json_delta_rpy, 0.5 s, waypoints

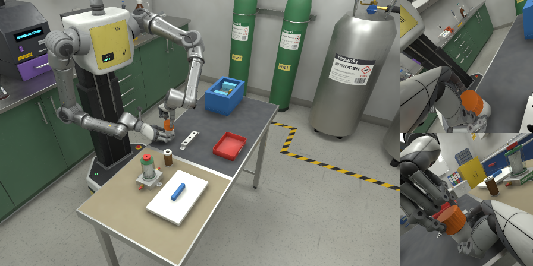R 499 4 29, 38 82 -42, 91 -42 0, 41, tips 14 20 134, 26 77 136, 6 77 135, -11 47 60. L 495 10 99, -2 -2 -100, 95 -32 -1, 31, tips 13 -16 134, 16 -79 135, 7 -48 68, -11 -46 60. Base. Camera 1392 -816 937, -51 62 -60, 77 64 0

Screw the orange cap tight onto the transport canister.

{"right": {"position": {"x": 0.1, "y": 0.5, "z": -0.5}, "grip": 0.25, "thumb": {"thumb_x": 2.0, "thumb_y": 38.0, "thumb_z": -12.0}, "index": {"index_x": -2.1, "index_y": -18.1, "index_z": -5.0}, "middle": {"middle_x": -0.6, "middle_y": -18.0, "middle_z": -6.1}, "ring": {"ring_x": 0.0, "ring_y": 0.1, "ring_z": 0.0}}, "left": {"position": {"x": 0.5, "y": 0.6, "z": -6.9}, "rotation": {"roll": 0.0, "pitch": -0.1, "yaw": 0.0}, "grip": 0.15, "thumb": {"thumb_x": 10.0, "thumb_y": -33.2, "thumb_z": -8.1}, "index": {"index_x": 5.0, "index_y": 33.3, "index_z": -10.7}, "middle": {"middle_x": 0.0, "middle_y": 0.0, "middle_z": -0.1}, "ring": {"ring_x": 0.0, "ring_y": 0.3, "ring_z": -0.2}}}
